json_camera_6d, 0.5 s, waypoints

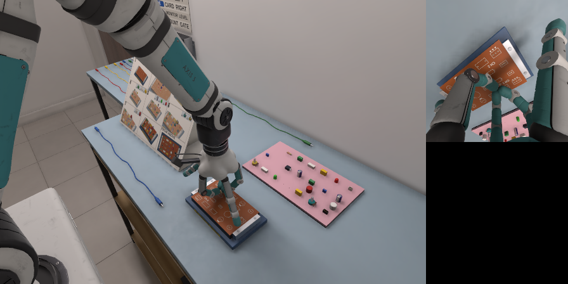R 19 132 735, 8 78 62, 79 -43 44, 4, tips 0 -10 132, 109 -36 133, 6 8 134, -7 8 134, -109 -36 133. Base. Camera 1403, -7 -79 -61
{"arm": {"position": [0.019, 0.132, 0.735], "rotation": [-0.612, -0.448, 0.651, 0.786, -0.430, 0.443], "gripper": 0.004, "thumb": [0.000, -0.010, 0.132], "index": [0.109, -0.036, 0.133], "middle": [0.006, 0.008, 0.134], "ring": [-0.007, 0.008, 0.134], "little": [-0.109, -0.036, 0.133]}, "base": [0.000, 0.000, 0.000]}

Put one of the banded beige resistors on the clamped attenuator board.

{"arm": {"position": [0.020, 0.135, 0.740], "rotation": [-0.606, -0.452, 0.655, 0.792, -0.419, 0.444], "gripper": 0.000, "thumb": [0.000, -0.009, 0.132], "index": [0.109, -0.036, 0.133], "middle": [0.004, 0.005, 0.131], "ring": [-0.005, 0.007, 0.132], "little": [-0.109, -0.036, 0.133]}, "base": [0.000, 0.000, 0.000]}
